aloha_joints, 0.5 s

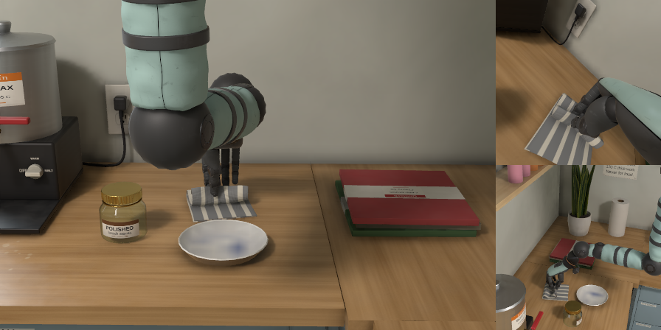R joints 19 -5 95 -32 -53 1, 420 -22 38, 0 1 -100, 98 22 0, 0, tips 14 39 124, 21 54 127, 5 53 127, -11 48 122, -28 48 109. Torso joints 555. Camera -730 -96 505, 94 1 -34, 1 -100 0
[0.329, -0.087, 1.657, -0.558, -0.926, 0.010, 0.00, 0.014, 0.039, 0.124, 0.021, 0.054, 0.127, 0.005, 0.053, 0.127, -0.011, 0.048, 0.122, -0.028, 0.048, 0.109, 0.555]

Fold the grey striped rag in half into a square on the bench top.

[0.324, -0.102, 1.632, -0.517, -0.891, -0.037, 0.00, 0.020, 0.078, 0.101, 0.019, 0.028, 0.113, 0.005, 0.038, 0.118, -0.010, 0.043, 0.119, -0.029, 0.049, 0.109, 0.555]
